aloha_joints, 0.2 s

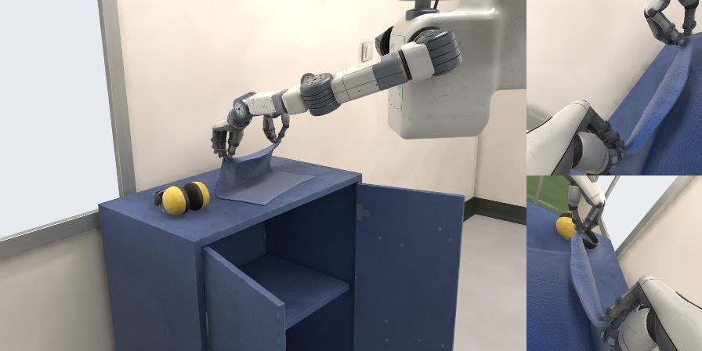R joints -32 61 28 100 85 -44 -26, 393 -413 1032, 15 6 -99, 96 23 16, 2, tips 17 30 124, 26 46 124, 5 48 126, -13 47 122, -28 48 110. L joints 69 -12 -83 39 82 -32 -25, 536 -214 1036, 18 -17 -97, -38 90 -23, 0, tips 13 -37 125, 20 -50 126, 4 -51 126, -12 -47 122, -28 -48 110. Torso joints 743. Camera 473 1379 1435, -2 -96 -28, -100 3 -3
[1.199, -0.212, -1.452, 0.683, 1.431, -0.551, -0.434, 0.00, 0.013, -0.037, 0.125, 0.020, -0.050, 0.126, 0.004, -0.051, 0.126, -0.012, -0.047, 0.122, -0.028, -0.048, 0.110, -0.561, 1.062, 0.489, 1.743, 1.475, -0.773, -0.455, 0.02, 0.017, 0.030, 0.124, 0.026, 0.046, 0.124, 0.005, 0.048, 0.126, -0.013, 0.047, 0.122, -0.028, 0.048, 0.110, 0.743]

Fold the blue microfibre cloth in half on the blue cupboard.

[1.158, -0.192, -1.457, 0.697, 1.438, -0.570, -0.462, 0.00, 0.017, -0.063, 0.113, 0.019, -0.034, 0.119, 0.005, -0.042, 0.122, -0.012, -0.048, 0.122, -0.028, -0.048, 0.110, -0.611, 1.026, 0.449, 1.768, 1.436, -0.713, -0.452, 0.00, 0.017, 0.054, 0.115, 0.020, 0.035, 0.119, 0.005, 0.040, 0.121, -0.013, 0.047, 0.122, -0.028, 0.048, 0.110, 0.742]
